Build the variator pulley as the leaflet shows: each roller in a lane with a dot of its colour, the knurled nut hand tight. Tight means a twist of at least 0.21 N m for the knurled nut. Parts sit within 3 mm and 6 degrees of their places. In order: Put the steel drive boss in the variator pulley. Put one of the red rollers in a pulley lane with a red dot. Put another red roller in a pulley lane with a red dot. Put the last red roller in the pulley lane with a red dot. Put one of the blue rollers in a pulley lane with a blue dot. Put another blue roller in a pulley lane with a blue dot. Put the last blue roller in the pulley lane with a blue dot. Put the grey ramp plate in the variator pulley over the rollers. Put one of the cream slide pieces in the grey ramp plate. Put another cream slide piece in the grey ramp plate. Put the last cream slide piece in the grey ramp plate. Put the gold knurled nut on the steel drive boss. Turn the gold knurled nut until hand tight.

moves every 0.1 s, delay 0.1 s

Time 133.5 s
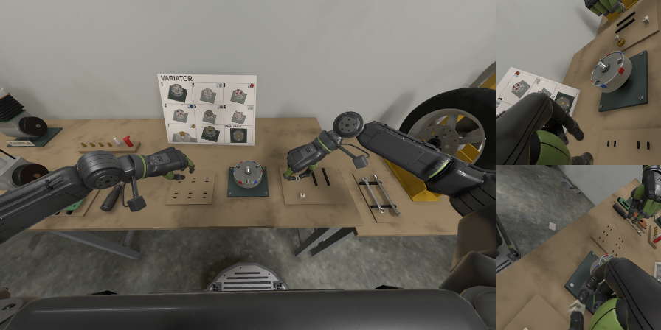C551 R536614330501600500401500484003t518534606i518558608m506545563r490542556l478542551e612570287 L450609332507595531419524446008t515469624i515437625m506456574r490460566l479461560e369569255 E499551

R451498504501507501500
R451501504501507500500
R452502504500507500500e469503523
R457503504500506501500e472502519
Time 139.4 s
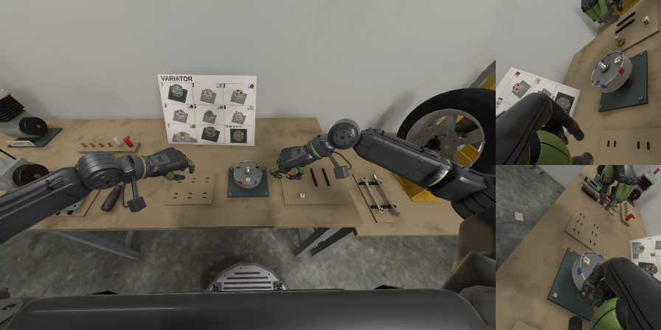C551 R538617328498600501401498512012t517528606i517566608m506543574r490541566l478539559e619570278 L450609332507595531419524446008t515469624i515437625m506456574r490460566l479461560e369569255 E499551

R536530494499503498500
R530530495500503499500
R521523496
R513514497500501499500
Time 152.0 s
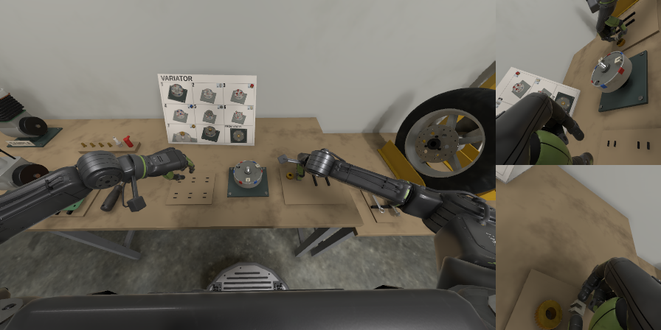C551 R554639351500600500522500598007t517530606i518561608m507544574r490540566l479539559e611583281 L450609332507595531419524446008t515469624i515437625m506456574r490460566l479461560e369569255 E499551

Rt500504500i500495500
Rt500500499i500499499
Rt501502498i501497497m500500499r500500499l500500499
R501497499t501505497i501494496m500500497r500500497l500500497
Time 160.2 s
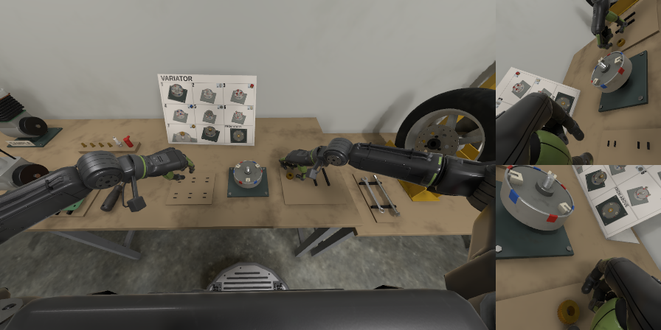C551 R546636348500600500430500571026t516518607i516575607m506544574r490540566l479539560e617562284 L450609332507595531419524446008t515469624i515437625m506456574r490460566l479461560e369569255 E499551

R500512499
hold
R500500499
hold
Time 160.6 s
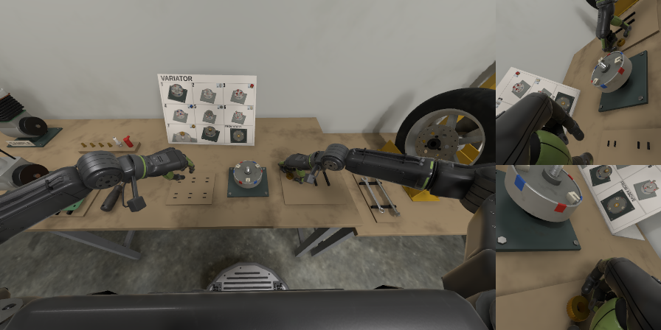C551 R545640348500600500430500571026t516518607i516575607m506544574r490540566l479539560e616564285 L450609332507595531419524446008t515469624i515437625m506456574r490460566l479461560e369569255 E499551

hold
Rt501505500i501495500
hold
Ri501495500
Ri500495500
Ri500495501
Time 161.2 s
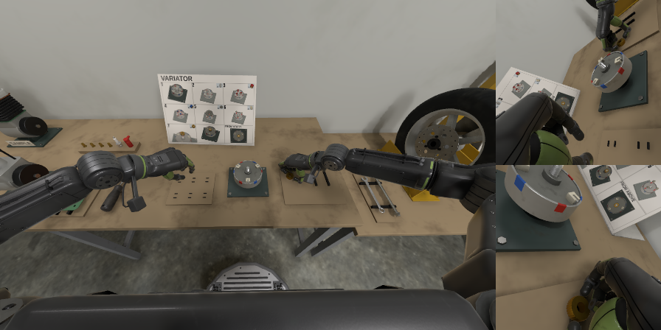C551 R545640348500600500430500571020t517523607i517571607m506544574r490540566l479539560e616564284 L450609332507595531419524446008t515469624i515437625m506456574r490460566l479461560e369569255 E499551

Rt500502499i500495500
Rt500503500i500495500
Rt500504500i500499500
Rt500502499i501497498m500500499l500500499
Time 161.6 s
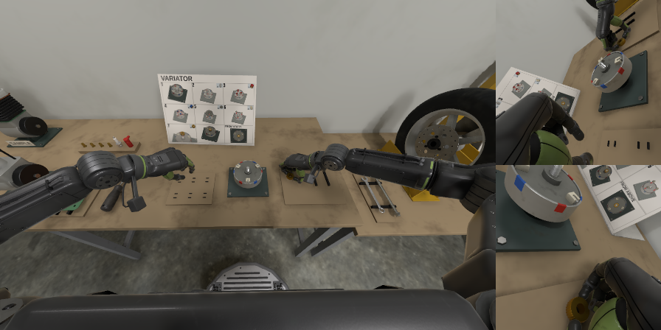C551 R545640348500600500430500571015t517524607i517566608m506544574r490540566l479539560e616564284 L450609332507595531419524446008t515469624i515437625m506456574r490460566l479461560e369569255 E499551

Rt500505498i501493497m501500497r500500497l500500498
R501495499t501508497i502490495l501500497
R500485499500499500500m500500497r500500497
R496473499500498500500t501509497i502490496m500500497r500500497l501501497
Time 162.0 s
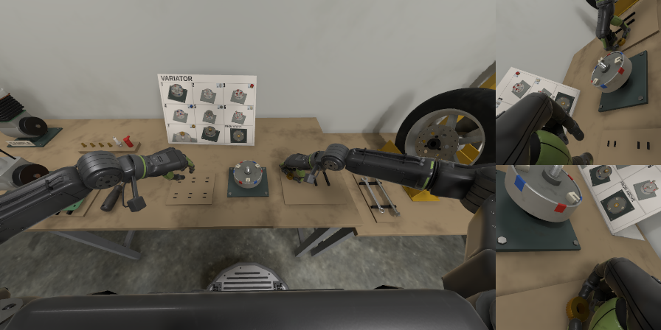C551 R546639348500600500430500571014t517526607i518565608m507544572r490540563l479539558e616563284 L450609332507595531419524446008t515469624i515437625m506456574r490460566l479461560e369569255 E499551

R488465498500496500500m500500497
R479462496500493500500m500500497r500500497l500500498e494485510
R473461496500490500500m500500497r500500497l500500498e491482514
R467464495499488500500
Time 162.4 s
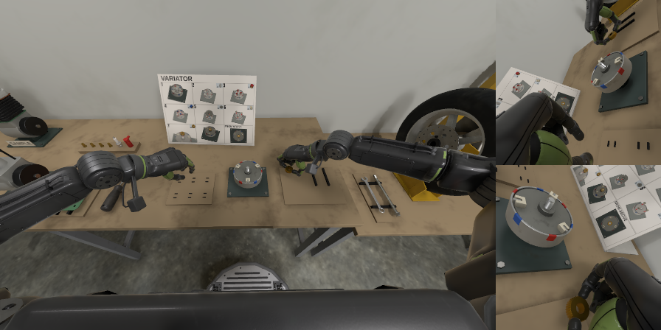C551 R539624347500600501424499565014t517526607i518565608m506544568r490540560l479539555e615556287 L450609332507595531419524446008t515469624i515437625m506456574r490460566l479461560e369569255 E499551

R461472494499487500500t501509496m500500497r500501497l500501498
R456480494500485500500
R454491494500484500500
R454498494500484500500m500501498r500501499l500501499
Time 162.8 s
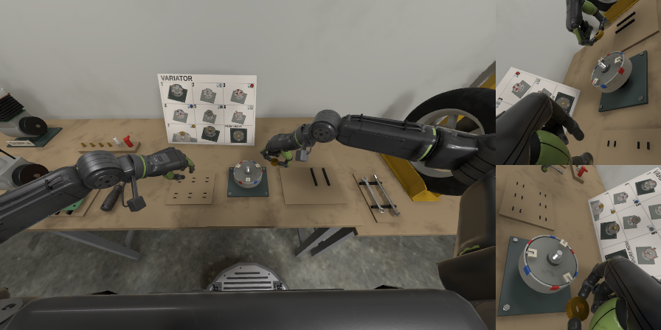C551 R523613346500600500413500550013t517526607i518566608m506544565r490541557l479540553e608554295 L450609332507595531419524446008t515469624i515437625m506456574r490460566l479461560e369569255 E499551

R457503494500485500500
R465505495500488501500e473503517
R478506496500492501500r499501499l500501499e482504510
R490505497501496500500e490504505
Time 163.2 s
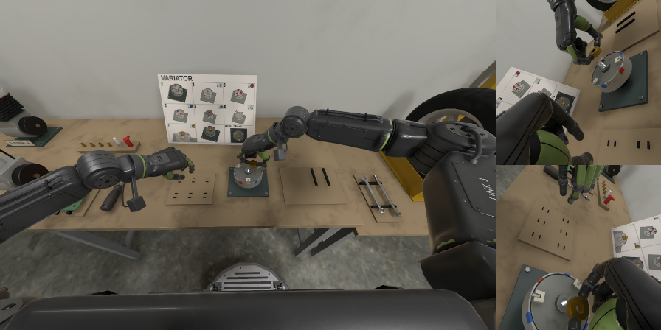C551 R504615344500600499404500528014t517526607i518566608m506545563r490542557l478541552e593556306 L450609332507595531419524446008t515469624i515437625m506456574r490460566l479461560e370569255 E499551

hold
R501500499
R501498500500500501500
hold
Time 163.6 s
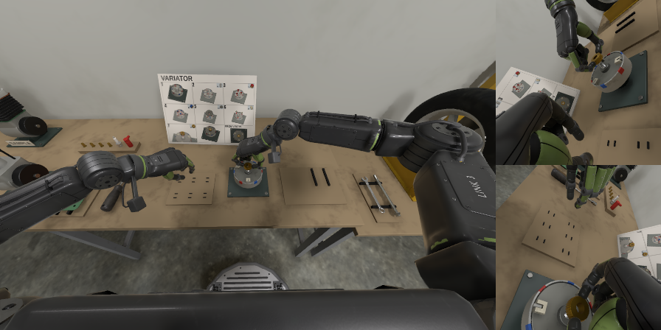C551 R502616343500600500403500526014t517526607i518566608m506545563r490542556l478542551e592557306 L450609332507595531419524446008t515469624i515437625m506456574r490460566l479461560e370569255 E499551

R501499499
hold
hold
R502499499
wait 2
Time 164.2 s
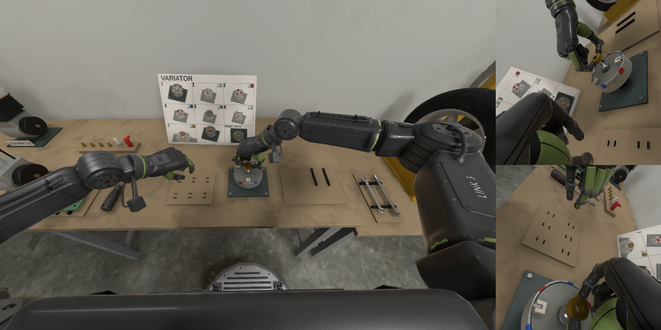C551 R502616343500600500403500526014t517526607i518566608m506545563r490542556l478542551e593557306 L450609332507595531419524446008t515469624i515437625m506456574r490460566l479461560e370569255 E499551

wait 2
R501500500501500500500
R501502501502500500500
R501502501502500500500
R500502501502500500500
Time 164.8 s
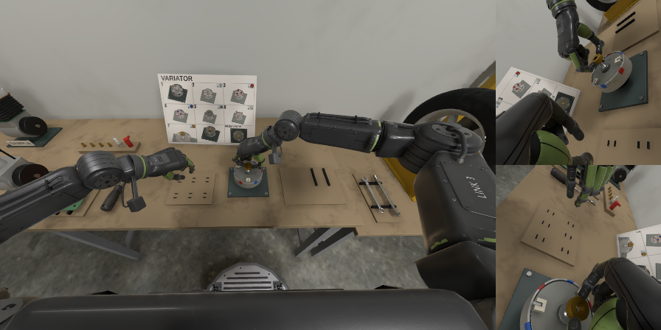C551 R502617344500600502403499526014t517526607i518566608m506545563r490542556l478542551e593557306 L450609332507595531419524446008t515469624i515437625m506456574r490460566l479461560e370569255 E499551

R500503500
R501504499
R502504499
R501504499
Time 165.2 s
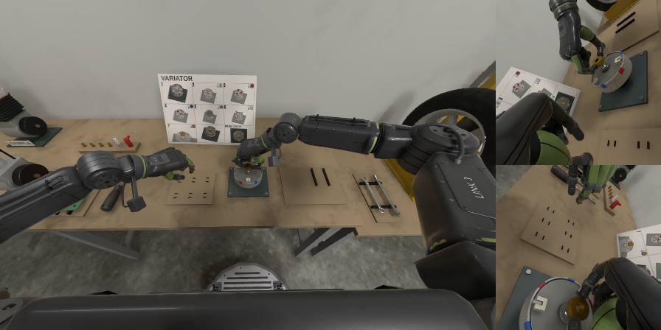C551 R502619344500600503403499526014t517526607i518566608m506545563r490542556l478542551e593558306 L450609332507595531419524446008t515469624i515437625m506456574r490460566l479461560e370569255 E499551

R501504499
R501504499
R501503499
R501499499
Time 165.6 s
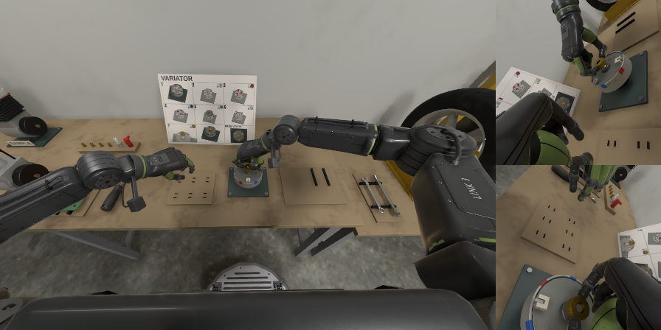C551 R502620345500600503403499526014t517526606i518566608m506545563r490542556l478542551e592559306 L450609332507595531419524446008t515469624i515437625m506456574r490460566l479461560e370569255 E499551

hold
hold
hold
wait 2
R501497499499500500500t500504498i500494498
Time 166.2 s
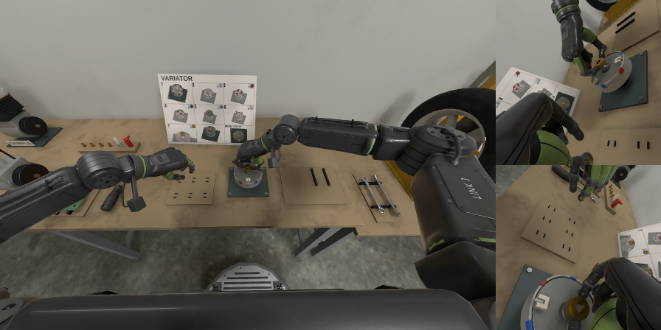C551 R502620345500600503403499526014t517526607i518566608m506545563r490542556l478542551e592559306 L450609332507595531419524446008t515469624i515437625m506456574r490460566l479461560e370569255 E499551

R501494499497500500500t500501500i500499500
R502492499t500498500i500502500
R503490498t499495500i500504499
R506492494t499490501i499511499m500499503r500499502l500499501
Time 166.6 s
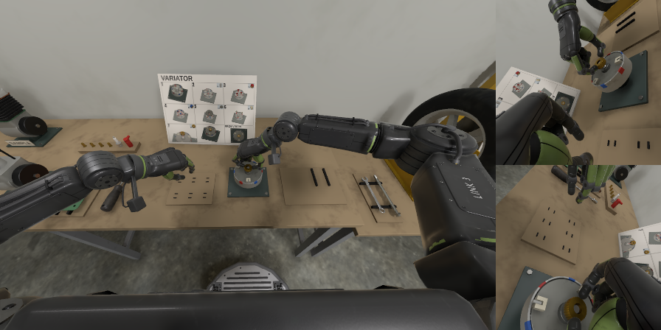C551 R502618344500600500403500526015t517526607i518567609m506545563r490542556l478542551e592559306 L450609332507595531419524446008t515469624i515437625m506456574r490460566l479461560e370569255 E499551

R508494491t498486509i498520512m500499507r501497503l501498505
R511496490t499483515i498524517m500498507r500499506l500499503
R512498489t501483515i499516514m500500506r500499504l501499506
R511499489t501489508m500500505r500500503l501499504
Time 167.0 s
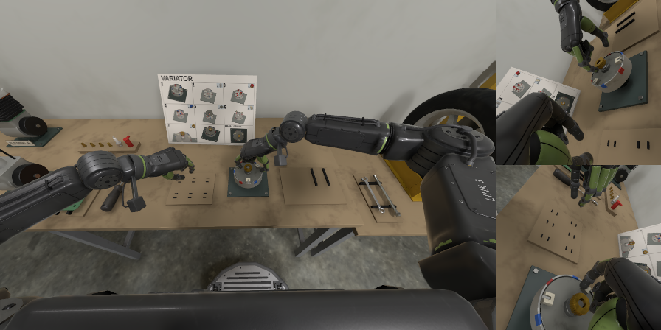C551 R506616340500600500403500526048t516505621i515594624m506543570r490540561l478540555e597557303 L450609332507595531419524446008t515469624i515437625m506456574r490460566l479461560e370569255 E499551

R509500492r500500502
R509500501t500498501r500500502l500500502
R509499510t498499501r500500502l500500502
R511499514t498499500r500500502
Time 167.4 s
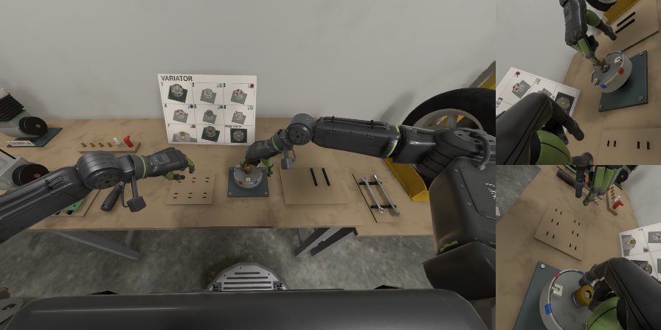C551 R510616340500600500403500525056t516499625i517598625m506543574r490540564l478540559e600558302 L450609332507595531419524446008t515469624i515437625m506456574r490460566l479461560e370569255 E499551

R513499515r500500502
R517499511i497491501
R519499504i497488502
R519500496i499485502
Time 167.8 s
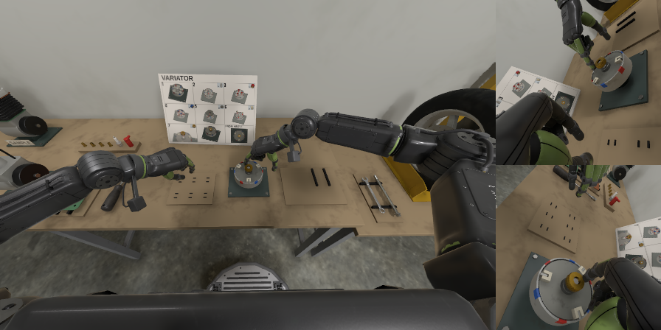C551 R515616344500600500403500526058t515500624i513602623m506543574r490540566l479539560e601558300 L450609332507595531419524446008t515469624i515437625m506456574r490460566l479461560e370569255 E499551

R515500489i501487502
R509499486i501496501e508496494
R503499485i501503500
R497499486i501505500
